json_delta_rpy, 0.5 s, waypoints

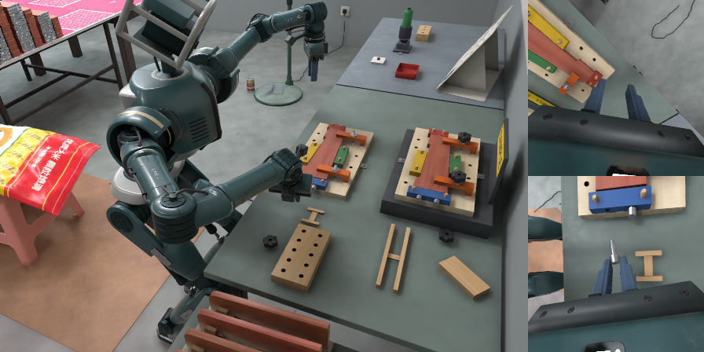R 410 -89 837, -4 49 -87, 100 8 0, 14. L 351 379 990, 0 0 -100, -41 91 0, 34. Base. Camera 643 -985 1605, -27 75 -60, 95 31 -3

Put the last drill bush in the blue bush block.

{"right": {"position": {"x": -12.2, "y": 47.6, "z": -25.9}, "rotation": {"roll": 15.7, "pitch": 1.4, "yaw": -10.0}, "grip": 0.00}, "left": {"position": {"x": 0.2, "y": -0.4, "z": 0.2}, "rotation": {"roll": 0.0, "pitch": 0.0, "yaw": -0.3}}, "base": {"forward": 0.0, "left": -0.2, "turn_left": -0.1}}
